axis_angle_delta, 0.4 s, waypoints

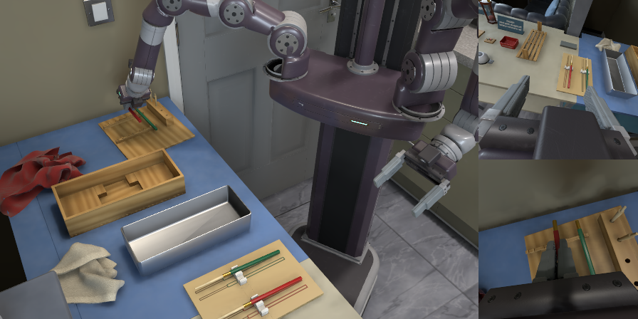R 194 -703 82, -20 -56 -80, -87 48 -13, 8. L 383 230 276, 79 -39 -47, -44 -90 2, 94. Base. Camera 1156 295 971, -66 -38 -65, -50 86 0

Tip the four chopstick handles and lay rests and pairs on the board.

right position: -1.3 0.8 5.6; rotation: 0.21 -0.82 -0.53 35.4; gripper: 0.0
left position: -0.1 0.0 0.0; rotation: -0.83 -0.49 -0.26 0.1
base: 0.0 0.0 0.0
